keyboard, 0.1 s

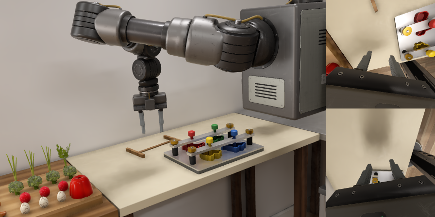R 364 354 1431, 0 100 0, 73 0 -68, 50. L -65 355 1150, 0 100 0, 100 0 4, 50. Base. Camera 1347, -2 24 97, 100 8 0

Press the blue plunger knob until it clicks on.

L> a7 s2
